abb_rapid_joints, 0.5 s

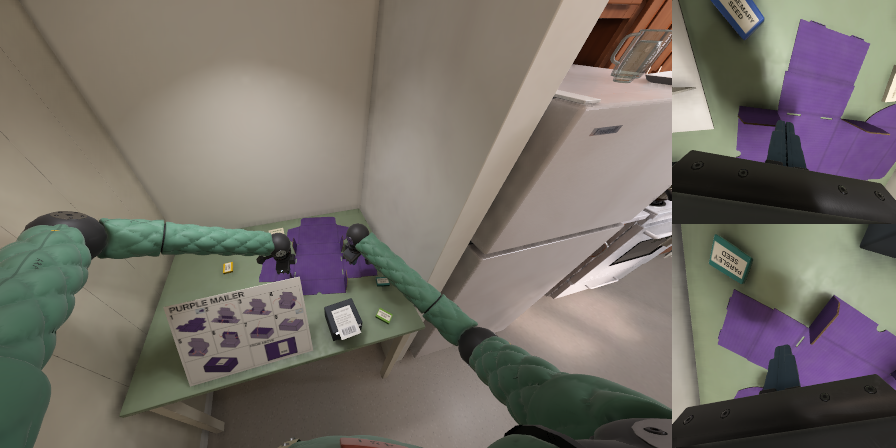R joints 27 22 -38 93 27 -93 -6, 784 -138 110, 17 -1 -99, -66 74 -12, 0. L joints 77 36 -115 95 62 -55 -19, 767 158 104, 19 -1 -98, 98 -3 19, 0. Torso joints 928. Base. Head -5 41. Camera 150 -6 914, 74 -6 -67, -8 -100 0
T_ROB_R: MoveAbsJ [27.4,21.7,-38.5,92.5,27.1,-92.9,-5.8], vmax, fine, tool0;
T_ROB_R: g_MoveTo 0.0;
T_ROB_L: MoveAbsJ [77.0,35.9,-114.9,95.4,61.7,-54.8,-18.8], vmax, fine, tool0;
T_ROB_L: g_MoveTo 0.0;
Set_torso [927.8];
Set_base [0.0,0.0,0.0];
Set_head [-4.6,41.3];

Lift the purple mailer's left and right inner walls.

T_ROB_R: MoveAbsJ [25.4,19.2,-31.9,90.7,24.6,-95.1,9.8], vmax, fine, tool0;
T_ROB_L: MoveAbsJ [77.7,38.0,-114.8,94.4,63.4,-53.9,-22.5], vmax, fine, tool0;
T_ROB_L: g_MoveTo 5.0;
Set_base [-0.1,0.0,0.0];
